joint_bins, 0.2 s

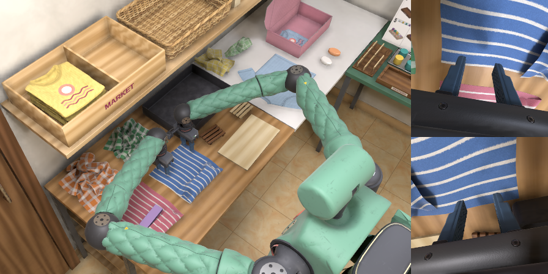R joints 85 37 -101 95 89 -80 -33, 793 -143 867, -10 -1 -99, 99 3 -10, 40. L joints 86 27 -102 93 91 -78 -19, 781 26 866, -11 -1 -99, -99 -10 11, 40. Torso joints 697. Base. Camera -25 700 2474, 39 -46 -80, -73 -68 4

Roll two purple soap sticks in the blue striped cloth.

127 126 127 125 114 138 131 92 127 127 126 126 113 135 134 92 127 128 128 128
